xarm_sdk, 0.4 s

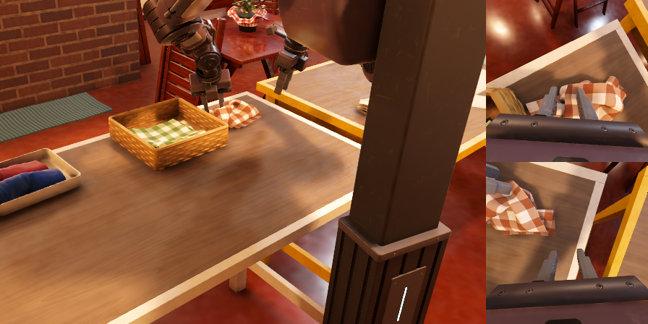R 583 -186 86, 19 14 -97, 57 -82 0, 34. L 639 6 39, 38 -29 -88, -36 -92 15, 33. Base. Camera -644 601 666, 76 -42 -50, -46 -89 4
right.set_servo_cartesian([583.0, -186.4, 86.3, -179.9, -13.8, 34.7])
right.set_gripper_position(260)
left.set_servo_cartesian([638.9, 5.5, 39.4, 170.4, -26.7, -17.0])
left.set_gripper_position(259)
base.move(0.0, 0.0, 0.0)

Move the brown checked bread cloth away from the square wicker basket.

right.set_servo_cartesian([582.9, -186.3, 86.5, -179.9, -13.8, 34.7])
left.set_servo_cartesian([639.5, 6.4, 35.6, 165.1, -26.2, -14.6])
